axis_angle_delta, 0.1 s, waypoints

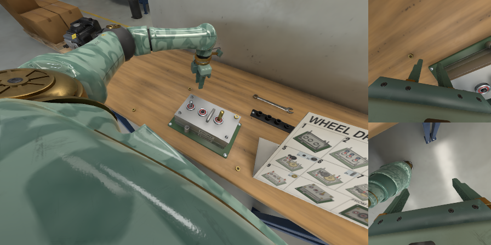R 120 -526 129, 0 -1 -100, 1 -100 1, 110. L 523 293 99, -1 0 -100, -57 -82 1, 35. Base. Head 40 60. Camera 106 43 539, 38 32 -87, 64 -77 0

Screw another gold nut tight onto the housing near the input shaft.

right position: 0.0 0.0 0.0; rotation: -0.02 -0.22 -0.97 0.8
left position: 1.0 4.4 -2.9; rotation: 0.04 -0.04 1.00 8.5
base: 0.1 0.0 0.0
